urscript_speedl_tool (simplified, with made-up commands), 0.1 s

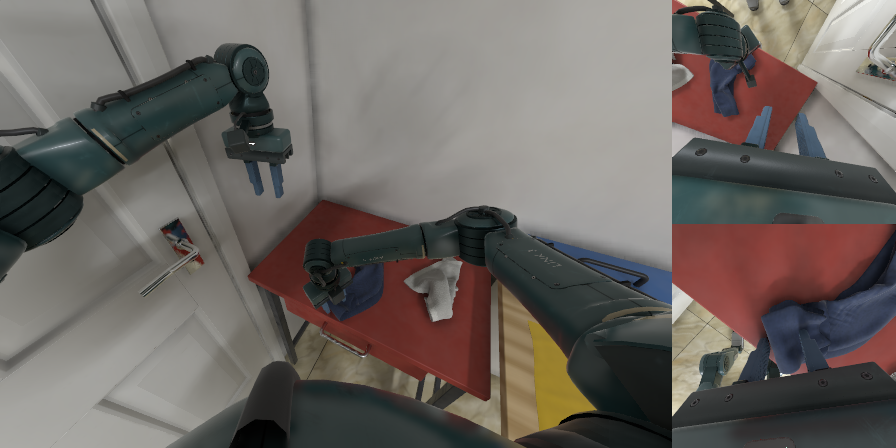R -4 563 329, 14 99 9, 81 -17 56, 42. L -140 255 406, 0 100 0, -98 0 22, 34. Base. Camera 1380, 0 65 76, 100 0 0

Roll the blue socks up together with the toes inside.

right: speedl(in_tool([0.000, 0.000, 0.000, 0.00, 0.00, 0.00]), a=5)
right: rq_move(251)
left: speedl(in_tool([0.000, 0.000, 0.000, 0.00, 0.00, 0.00]), a=5)
left: rq_move(176)
set_base([0.000, 0.000, 0.00])
